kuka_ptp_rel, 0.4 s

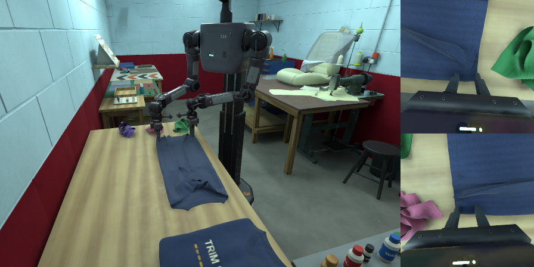R joints -9 5 11 88 -32 -78 -120, 387 -285 820, 0 0 -100, 63 77 0, 35. L joints -3 -6 -69 75 25 -78 4, 211 -141 821, 0 -1 -100, -64 -77 0, 35. Torso joints 910. Base. Camera 1316 680 1463, -75 -51 -42, -56 83 0

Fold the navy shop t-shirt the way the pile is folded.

R: PTP_REL {A1 0.13, A2 0.28, A3 -0.13, A4 -0.63, A5 0.12, A6 0.51, A7 -0.02}
L: PTP_REL {A1 -0.03, A2 -0.25, A3 0.32, A4 -0.63, A5 -0.22, A6 0.43, A7 -0.07}
